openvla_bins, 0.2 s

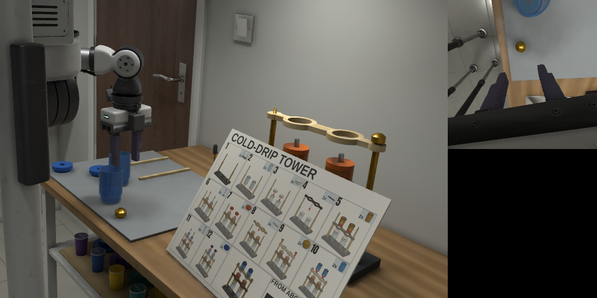R -228 21 1154, -8 95 30, 64 -18 75, 48. Base. Camera 548, 8 -95 -30

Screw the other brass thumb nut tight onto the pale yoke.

120 160 140 129 110 122 111 128 128 128
